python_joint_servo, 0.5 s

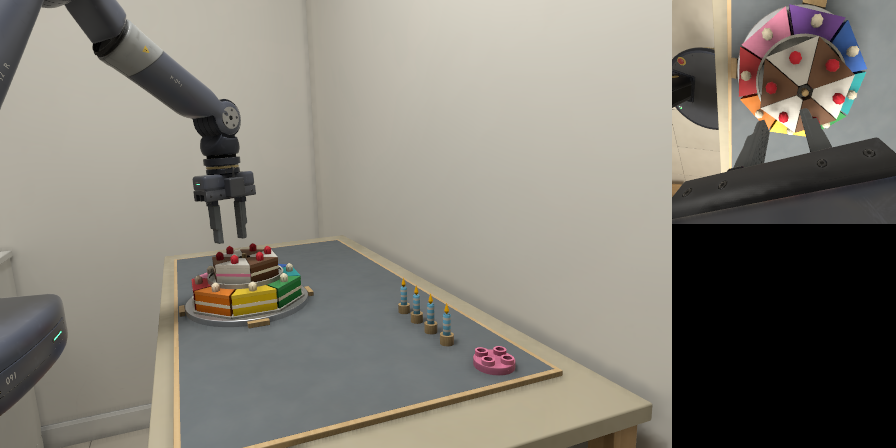R joints -46 41 81 -2 57 100, 403 347 166, 2 -1 -100, 80 60 1, 43. Torso joints 548. Base. Camera 484 -577 348, 14 97 -19, 99 -15 -5
arm.servo_j([-0.801, 0.723, 1.417, -0.027, 0.995, 1.738])
arm.gripper.move(0.043)
torso.move(0.548)
base.move(0.000, 0.000, 0.000)

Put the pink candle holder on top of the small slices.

arm.servo_j([-0.526, 0.771, 1.340, -0.110, 0.963, 1.026])
arm.gripper.move(0.074)
